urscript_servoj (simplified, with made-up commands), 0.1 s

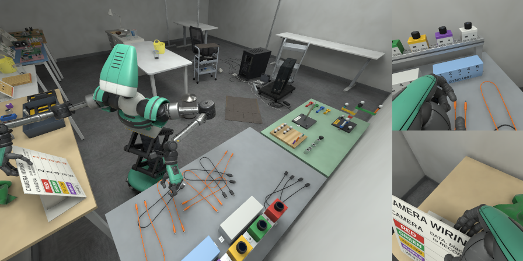R joints 85 46 -52 69 83 -86 46, 632 -248 1017, -24 57 -79, 90 -19 -40, 44, tips 15 17 124, 21 76 125, 4 76 125, -13 77 122, -27 79 109. L joints 72 114 -64 131 58 -57 107, 441 470 992, 45 -21 -87, -44 -90 -1, 17, tips 17 -25 106, 17 -70 108, 6 -44 74, -10 -40 66, -21 -39 60. Torso joints 214. Base. Camera 745 735 1748, -69 -27 -68, -39 92 2
right: servoj([1.4838, 0.7953, -0.9010, 1.2125, 1.4483, -1.4926, 0.8090])
right: rq_move(137)
right: set_thumb([0.015, 0.017, 0.124])
right: set_index([0.021, 0.076, 0.125])
right: set_middle([0.004, 0.076, 0.125])
right: set_ring([-0.013, 0.077, 0.122])
right: set_little([-0.027, 0.079, 0.109])
left: servoj([1.2508, 1.9968, -1.1113, 2.2785, 1.0133, -0.9872, 1.8734])
left: rq_move(210)
left: set_thumb([0.017, -0.025, 0.106])
left: set_index([0.017, -0.070, 0.108])
left: set_middle([0.006, -0.044, 0.074])
left: set_ring([-0.010, -0.040, 0.066])
left: set_little([-0.021, -0.039, 0.060])
set_torso([0.214])
set_base([0.000, 0.000, 0.0000])

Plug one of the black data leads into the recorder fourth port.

right: servoj([1.5663, 0.7350, -0.8997, 1.0927, 1.4344, -1.5442, 0.7670])
right: set_index([0.020, 0.076, 0.125])
right: set_little([-0.027, 0.078, 0.109])
left: rq_move(208)
left: set_thumb([0.017, -0.024, 0.106])
left: set_index([0.017, -0.069, 0.108])
left: set_middle([0.006, -0.043, 0.074])
left: set_ring([-0.010, -0.041, 0.065])
set_base([0.000, 0.000, -0.0005])
